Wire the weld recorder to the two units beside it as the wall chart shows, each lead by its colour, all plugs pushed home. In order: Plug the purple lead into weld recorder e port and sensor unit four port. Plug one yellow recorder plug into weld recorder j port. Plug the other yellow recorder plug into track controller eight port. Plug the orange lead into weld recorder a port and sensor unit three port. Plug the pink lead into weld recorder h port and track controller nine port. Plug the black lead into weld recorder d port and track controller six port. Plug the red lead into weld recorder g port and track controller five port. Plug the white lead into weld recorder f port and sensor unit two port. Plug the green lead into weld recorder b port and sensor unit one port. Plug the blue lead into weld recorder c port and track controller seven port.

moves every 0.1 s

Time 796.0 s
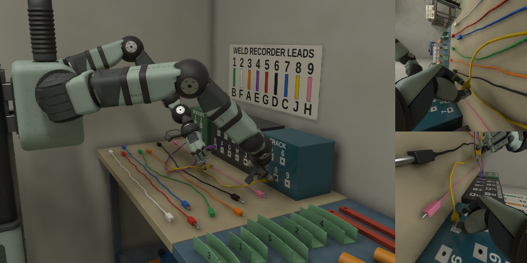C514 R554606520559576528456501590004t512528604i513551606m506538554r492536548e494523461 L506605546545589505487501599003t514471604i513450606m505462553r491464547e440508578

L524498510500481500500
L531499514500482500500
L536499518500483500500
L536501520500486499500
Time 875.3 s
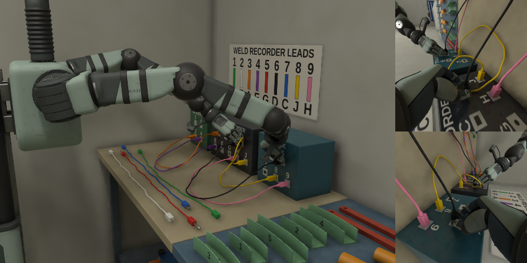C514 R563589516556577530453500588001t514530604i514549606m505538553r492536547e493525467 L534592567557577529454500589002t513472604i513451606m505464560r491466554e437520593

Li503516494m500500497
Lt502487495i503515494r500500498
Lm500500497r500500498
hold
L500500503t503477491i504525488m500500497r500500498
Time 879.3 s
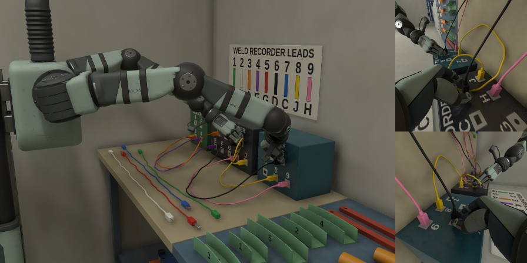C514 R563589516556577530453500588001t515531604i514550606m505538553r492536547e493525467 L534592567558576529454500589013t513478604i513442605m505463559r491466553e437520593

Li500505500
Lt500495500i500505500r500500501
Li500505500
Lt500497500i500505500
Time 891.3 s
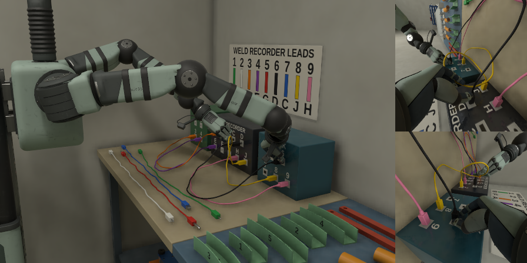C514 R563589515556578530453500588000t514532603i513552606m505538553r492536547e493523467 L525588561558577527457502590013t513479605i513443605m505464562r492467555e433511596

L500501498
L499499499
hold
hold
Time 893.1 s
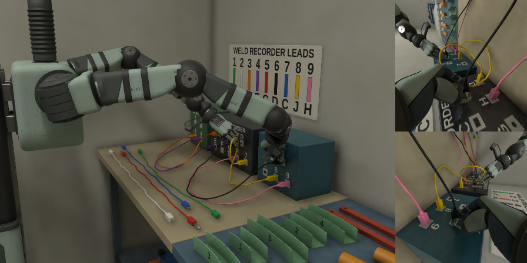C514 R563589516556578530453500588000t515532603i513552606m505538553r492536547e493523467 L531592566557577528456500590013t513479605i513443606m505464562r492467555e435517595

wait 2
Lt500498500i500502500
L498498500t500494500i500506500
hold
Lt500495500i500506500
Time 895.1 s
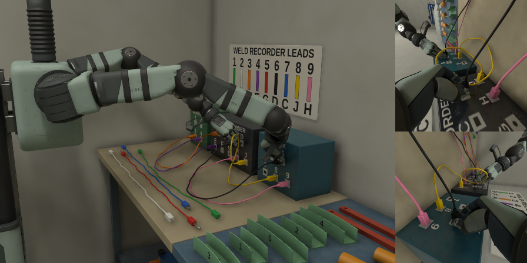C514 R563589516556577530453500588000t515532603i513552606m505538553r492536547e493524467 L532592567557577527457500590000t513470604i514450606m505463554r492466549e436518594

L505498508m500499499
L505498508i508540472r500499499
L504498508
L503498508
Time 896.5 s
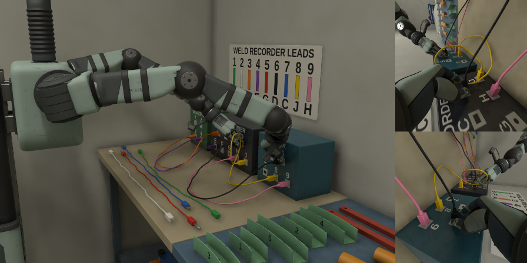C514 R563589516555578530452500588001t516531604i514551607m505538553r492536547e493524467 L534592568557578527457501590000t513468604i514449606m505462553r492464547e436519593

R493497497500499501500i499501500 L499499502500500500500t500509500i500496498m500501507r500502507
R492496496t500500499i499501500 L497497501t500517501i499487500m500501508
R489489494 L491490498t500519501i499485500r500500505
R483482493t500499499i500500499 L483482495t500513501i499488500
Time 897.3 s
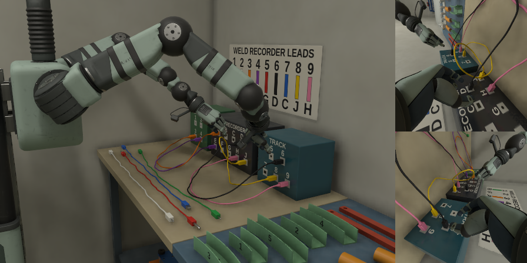C514 R549578507559578522467499594015t514521604i513560605m505538557r492535551e485499471 L517581569552577536443501582024t513486605i513435605m505464562r492466556e427505599

R479498487499517500500i500506500m500499505r500499504 L467498519500482500500e484487510
R483500488499517500500m500500504r500499504 L469500521500482500500e486489508
R485501490499517500500m500501503 L470501523500482500500
R486501490499518500500m500500502 L469501524500482500500
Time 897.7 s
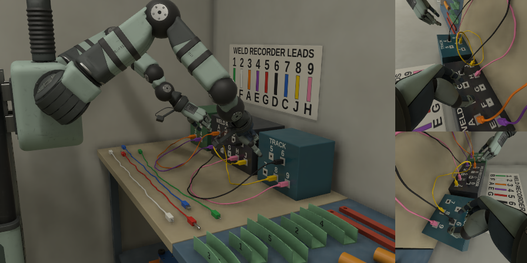C514 R543578502563577507489500599023t513515604i513564606m505537561r492534554e477489475 L505582577542578547425501566024t513486605i513435605m505464562r492466556e421500604

R486502490499518500500r500500501 L469502525500482500500
R487502491500517500500 L470502525501482501500
R489503491500517500500 L471503526501482501500
R489503490499518500500 L472503526500482500500
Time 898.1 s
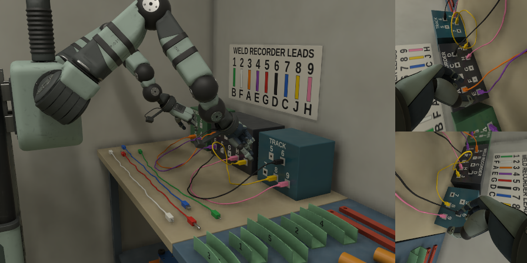C514 R537580496562577487519501598024t513514604i513565606m505537562r492534555e471484481 L490583590526578558408500540024t513486605i513435605m505464562r492466556e417496605

R489502491499517500500 L471503525500482500500
R488502492499517500500 L470502526500482500500e498498500
R488503490499518500500 L471502526500482500500e499499500
R489503490500518499500 L471503526500482500500e501499498
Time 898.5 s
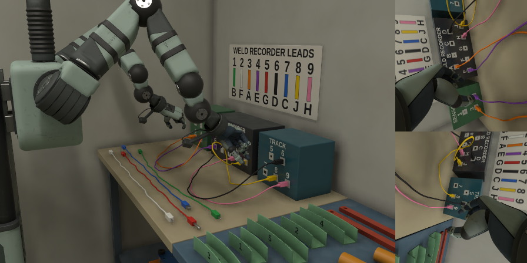C514 R532581492557577471544501590024t513514604i513565606m505537562r492534555e465482490 L477584602509578562401500514024t513486605i513435605m505464562r492466556e415495605

R489503490500517499500e487500520 L471503525501482501500e502499497
R489503490499517500500e488499515 L472502525501482501500
R490503489499518500500e489500513 L472502525500482500500
R489503489500518500500e491502513 L471503525500482500500
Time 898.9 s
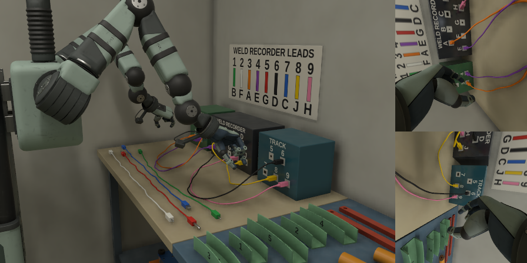C514 R528583487548577457566501575024t513514604i513565606m505537562r492534555e460481496 L464586613492578562401500487024t513486605i513435605m505464562r492466556e414494605

R486505489500518500500e494505514 L468506525501482500500
R484509487499517499500e499508514 L466510522501482500500e509499491
R480517485499515499500e507514511 L466517515500485500500e515502487
R476525483500513500500e515519509 L467523507500488500500e521507485
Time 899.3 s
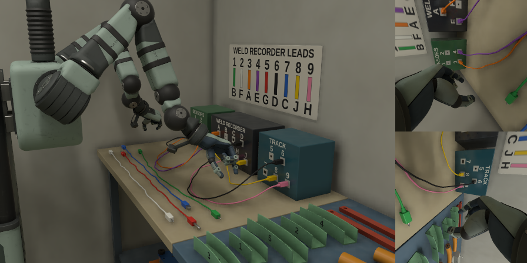C514 R519588481537576447582500557024t513514604i513565606m505537562r492534555e459485501 L449592622477577559407500463024t513486605i513435605m505464562r492466556e417494603

R475528483500510500500e521525508 L468527501500492500500e526514481
R475528484500507500500e523529507 L470528497500494500500e530519479
R478525487500504500500e520530507 L474525496500495500500e526523483
R483519490499503499500e515527507 L480520497500496500500e521521486
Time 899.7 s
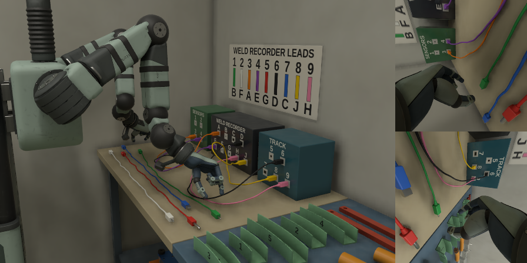C514 R511599476532577444586501550024t513514604i513565606m505537562r492534555e468496505 L438602621472577557410500456024t513486605i513435605m505464562r492466556e429502594

R489510494 L488511498e511512492
R495503498500501500500 Le503504497
L498500499
hold
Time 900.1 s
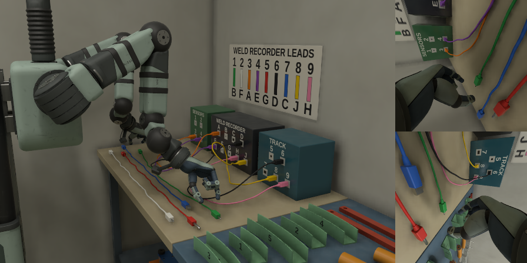C514 R508602475531576443587501549024t513514604i513565606m505537562r492534555e470500506 L435605621471577556411500454024t513486605i513435605m505464562r492466556e432505592

hold
hold
R500500498 L500500498
R500500497 L501500498
hold
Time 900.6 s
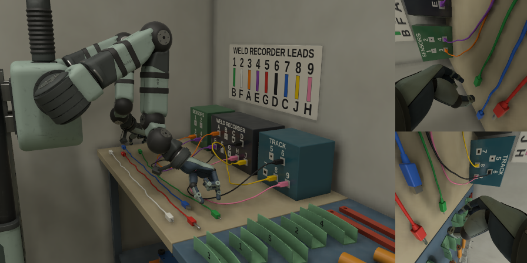C514 R508602474531576443587501549024t513514604i513565606m505537562r492534555e470500505 L436606621471577556411499454024t513486605i513435605m505464562r492466556e432505592

hold
L499500499
hold
B498500500
B488500500
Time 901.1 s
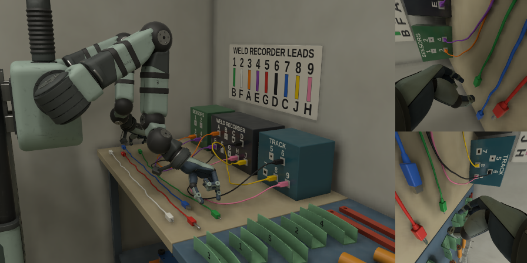C514 R508602474531576443587501549024t513514604i513565606m505537562r492534555e470500505 L436606621471577556411499454024t513486605i513435605m505464562r492466556e432505592

B474500500
B465499500
B467499500
B479500500
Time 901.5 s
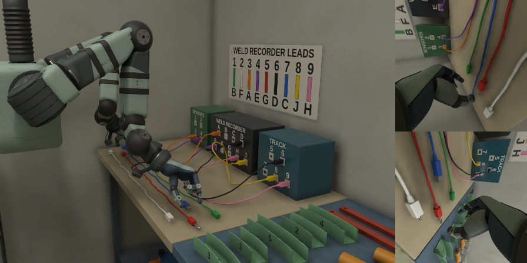C514 R494601466532576443587500549024t513514604i513565606m505537562r492534555e458500500 L421605613471577557411500454024t513486605i513435605m505464562r492466556e421505585

hold
hold
hold
hold
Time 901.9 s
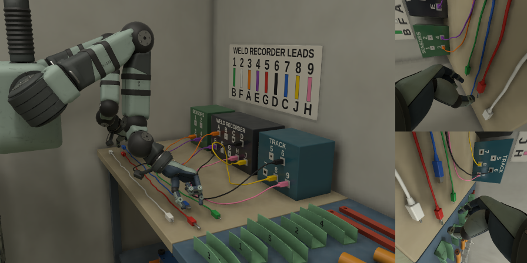C514 R496603468531576443587501549024t513514604i513565606m505537562r492534555e457500499 L424607615470577556411499454024t513486605i513435605m505464562r492466556e419506585

hold
hold
hold
hold
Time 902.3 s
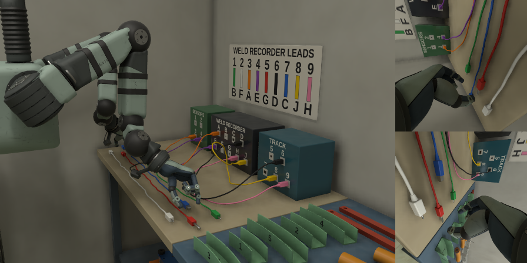C514 R495602467531576443587501549024t513514604i513565606m505537562r492534555e457500499 L422606614471577556411500454024t513486605i513435605m505464562r492466556e419505585

hold
hold
R499507501500501499500t500504500i500496500e507511500 L497506499501500500500t500497500i500503500
R501516502500501498500t500505500i500495500e514522500 L496513499t500495500i500505500
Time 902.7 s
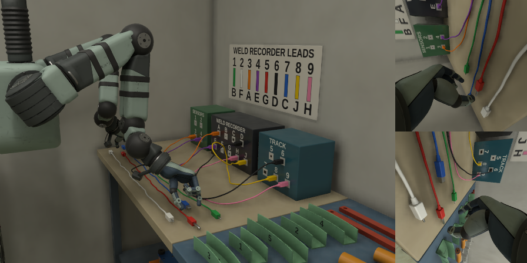C514 R495604468531576443588500548021t513516604i513563606m505537562r492534555e458502499 L422608614471577557411500454022t513485605i513437605m505464562r492466556e420507585

R503521502500502498500t500505500i500494500e516527498 L498517500e512519492
R503522502t500504500i500494500e515527496 L499517500501500500500t500495500i500505500e513518486
R501519501t500504500i500494500e511524498 L499515499t500496500i500505500e509517490
R498515500t500504500i500494500e506519501 L498512499t500496500i500505500e505514497
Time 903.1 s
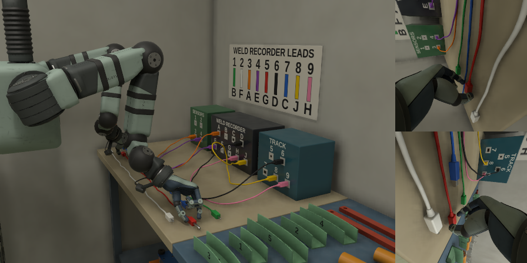C514 R497613469531576442588499547013t513521605i513556606m505537562r492534555e464513498 L422615614470576557411500454014t513479605i513443605m505464562r492466556e425515580

R498508499t500504500i500494500 L498507499t500496500i500505500
Rt500504500i501494500 Lt500495500i500505500
Rt500504500i501493500 Li500505500
R499501500t500505500i501493500 Lt501495500i501506500
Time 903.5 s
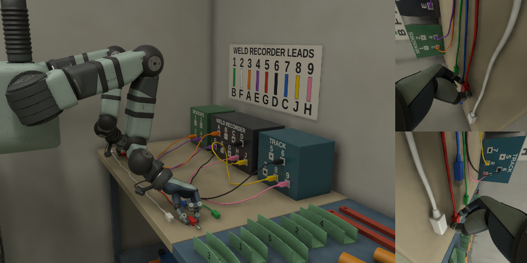C514 R497614469532575442588499547006t513525605i513550606m505537562r492534555e465515498 L422616614471576558411500454007t512475605i513447606m505464562r492466556e426517580

Rt500505500i501492499 Lt501495500i501506500
Rt500503499i501494498 Lt501495500i501507500
Rt501508497i502489496m500500499r500500499 Li501508499
R498499500500500500500t502514495i503484493m500500497r500500497 L498499499t501494498i502508497r500500499
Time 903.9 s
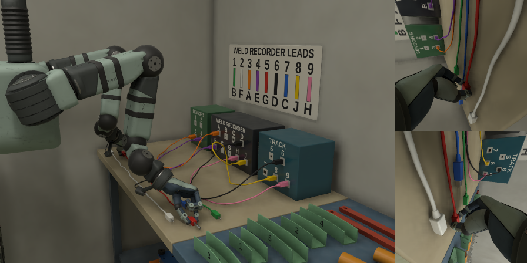C514 R497614469532575442588498547004t512526604i513548606m505537562r492534555e465516499 L422616614471576558411500454004t512473605i513450607m505464562r492466556e426517580

R499490501t502515495i503483493 L500490499500501500500t501489496i502513495m500500498r500500497
R501478503500498500500i503485494m500500497 L503478499500503500500t501486495i502514494m500500497
R507467508500492500500t501510497i502490496m500500497r500500498 L513468495500508500500t501490497i501508497
R513463514500487500500t501506499i501493498r500500498 L523464491500513500500t501492498i501507498m500500497r500500498
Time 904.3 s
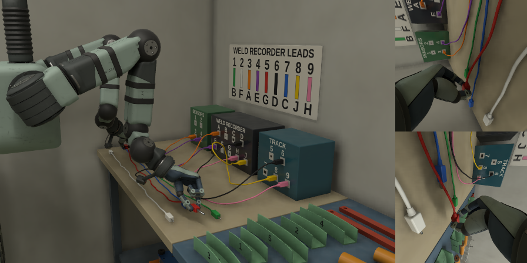C514 R499606471535575444586499551003t513526604i515547606m506537558r492534552e463505495 L425608614474576559408500460003t512473605i513451606m505464560r492466553e423507580

R515465517500484500500t501507498m500500497r500500498 L528466488500516500500r500500498
R513471517500482501500r500500498 L529471486500517500500m500500497r500500498
R511477517500482501500t501508498i501492497r500501498 L528478484500518500500r500500498
R509482516500482500500m500501499 L526484482500518500500
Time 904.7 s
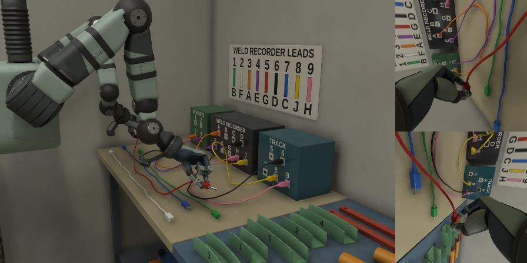C514 R505593479548576456568500573004t513526604i513548606m506537555r492535549e460487477 L440595607492576564401500488003t512473605i513450606m505463557r492466550e412492582

R507486515500482500500t501510498i501491497m500501498r500501499 L524488481500518500500m500499498r500499498e480489517
R506489514500482500500t502511497i502489496r500501499 L522492480500518500500
R505490515500481500500t502513496i502488495r500501498 L521494480500518500500
R504491514500481500500t502514496i503486495m500500499 L521495480500518500500
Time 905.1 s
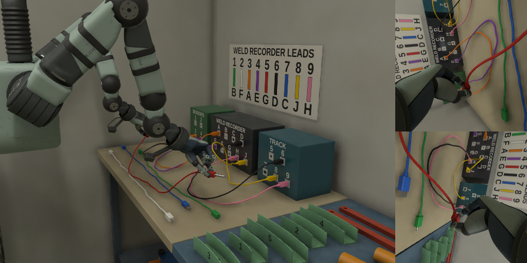C514 R509588486558576470546500589004t513526604i513548606m506538554r492536548e461483457 L451591598510576564401500515004t512473605i513450606m505462555r492465549e405488588

R504492513500482500500t502515495i503485494 L521495480500518500500
R504492513500482500500 L521495480499519500500t502491497i502509497
R504492514500482500500t502512496i501487495 L521495480499519500500t502489497i502511496m500500499r500499499
R504493514500482499500t501508498i499491497 L520495480500518500500t502488496i502512495m500500498
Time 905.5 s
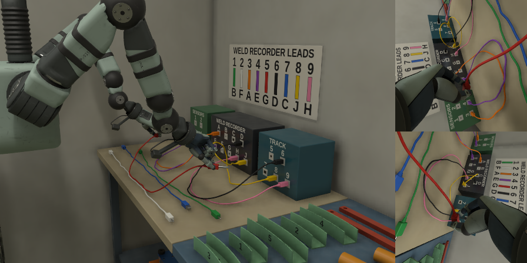C514 R511585493564576486521501598003t513527604i516548606m506538553r492536547e461485446 L462589589527577558409500541003t513473605i514451606m505462555r492464548e399489596

R504493513500482499500t502506498i499492497 L521495479500518500500t501489497i501510497r500499499
R505492512500482500500m500500501r500500501 L521495479500519500500t501491497i501508497e498509510
R505492513500482500500i501492497 L521495480500519500500t501492498i501507498e499509509
R504492514500482500500t501508498i501493498 L521495481500518500500t501493498m500500501r500501500e503508504
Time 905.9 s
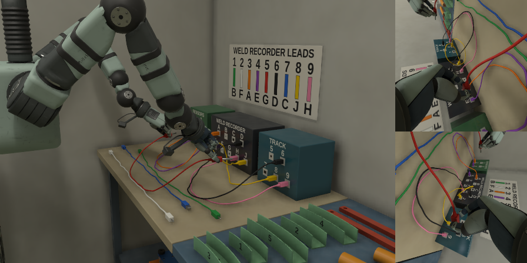C514 R514582499565576504494501600005t514525604i513547606m506538554r492536548e461487441 L472587580542577549424500565004t512473605i513450606m505462553r492464548e398492599

R504493513500482500500 L521496481500518500500r500501501
R505493513500483500500 L521495480500518500500
R505493513500483501500 L521495480500518500500
R504493512500484501500 L520495481500517500500
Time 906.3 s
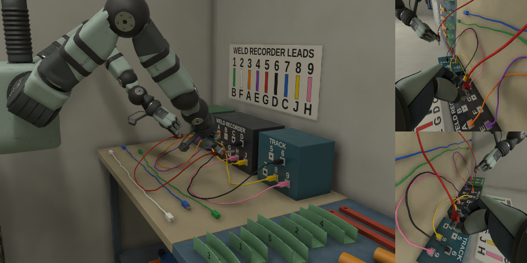C514 R516579506562576520468501595004t514526604i513548606m506538554r492536548e463489442 L482585571553577536444500583004t512473605i513450606m505462554r492465548e401494598

R503494510500486500500 L516496485499514500500
R502495508500490500500 L512497489499511500500
R501497505500495500500 L506498494500506500500
L500499498500502500500
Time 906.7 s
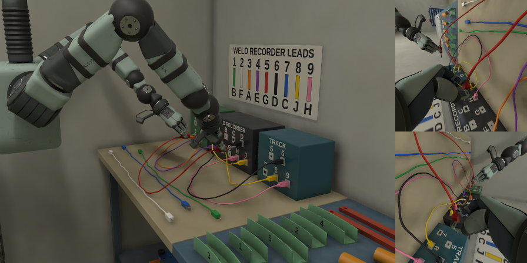C514 R517578509558576528456501590004t514526604i513548606m506538554r492536548e465491443 L487584567557577528456500590004t512473605i513450606m505462554r492465548e404496597

R498499500
hold
hold
hold
Rt499507498m500500501r500499501
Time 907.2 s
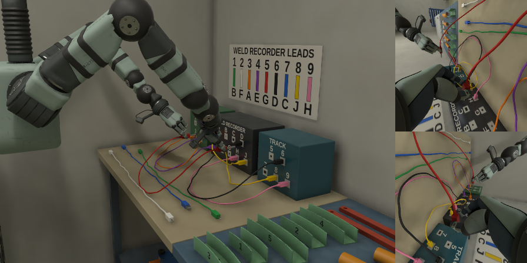C514 R517578509558576528456501590004t514526604i513548606m506538554r492536548e465491443 L487584567557577528456500590004t512473605i513450606m505462554r492465548e404496597

R498499501 L498499501
hold
hold
hold
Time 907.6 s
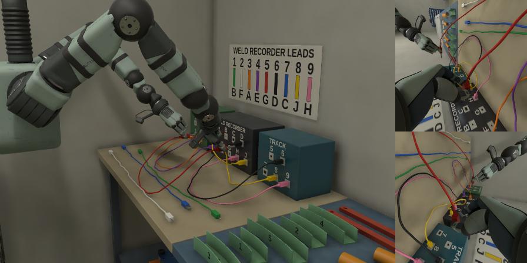C514 R517578509558576528456501590004t513526604i513548606m506538555r492535549e465490443 L487584567557577528456500590004t512473605i513450606m505462554r492465548e404496597

hold
B503500500
B513500500
B524500500
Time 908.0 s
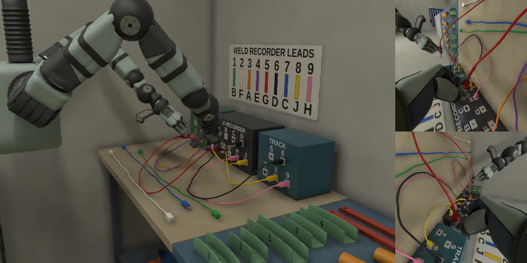C514 R517577509559576528456501590004t512526604i513548606m506538555r492535549e467491444 L487584567558577528456500590004t512473605i513450606m505462554r492465548e406496598

R502501502500499500500 B531500500
R503502503 B531500500
B524500500
B512500500
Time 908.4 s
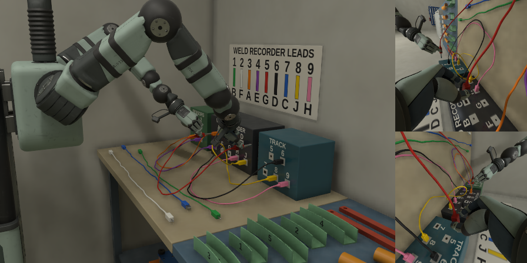C514 R531579516558576528456501590004t512526604i513548606m506538555r492535549e478491450 L501585574557577528456500590004t512473605i513450606m505462554r492465548e417496603

hold
hold
hold
hold
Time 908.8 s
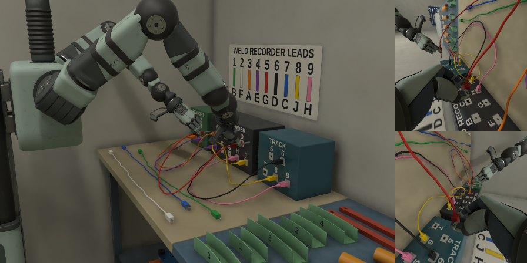C514 R529577515559576529456501590004t512526604i513548606m506538555r492535549e478490450 L499583573558576528456500590004t512473605i513450606m505462554r492465548e417495604

hold
hold
Rt501507498
hold
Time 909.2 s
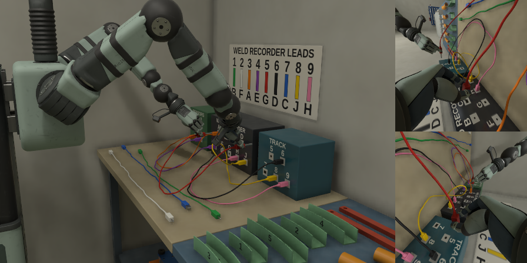C514 R531578516558576528456501590004t512526604i513548606m506538555r492535549e479491450 L501584574557577528456500590004t512473605i513450606m505462554r492465548e418496604

hold
hold
hold
hold
